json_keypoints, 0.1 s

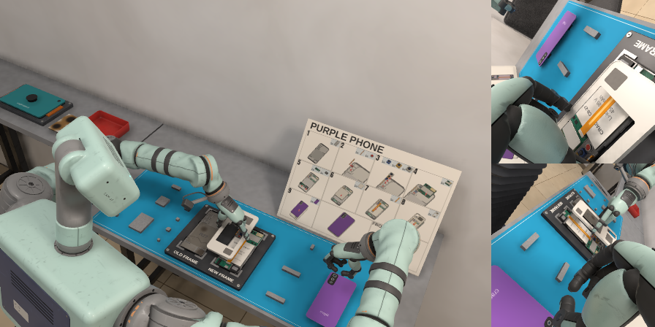R 508 -360 119, 0 0 -100, -13 99 0, 1, tips 15 29 91, 15 50 92, 6 36 62. L 485 -55 55, 9 4 -100, -19 98 2, 51, tips 13 4 105, 13 -83 106, 5 -37 55. Base. Camera -193 -598 1053, 60 46 -66, 63 -77 4
{"right": {"points": [509.0, -359.7, 238.8, 509.9, -370.5, 118.8, 507.1, -349.5, 118.8], "thumb": [14.8, 29.3, 90.5], "index": [15.2, 49.6, 91.8], "middle": [5.6, 36.5, 61.9]}, "left": {"points": [474.0, -59.5, 174.6, 478.2, -20.2, 56.0, 491.6, -89.4, 54.5], "thumb": [12.8, 3.6, 104.7], "index": [12.6, -82.6, 105.7], "middle": [5.3, -36.6, 55.4]}, "base": [0.0, 0.0, 0.000]}

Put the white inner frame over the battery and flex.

{"right": {"points": [509.1, -359.5, 238.9, 509.9, -370.3, 118.9, 507.1, -349.1, 118.9], "thumb": [14.0, 28.8, 90.6], "index": [15.2, 49.5, 91.7], "middle": [5.6, 36.6, 61.9]}, "left": {"points": [466.7, -85.8, 171.0, 472.8, -54.4, 52.1, 482.8, -109.1, 51.1], "thumb": [12.8, -2.1, 105.5], "index": [12.6, -76.8, 106.9], "middle": [5.3, -36.6, 55.3]}, "base": [0.0, 0.1, 0.000]}
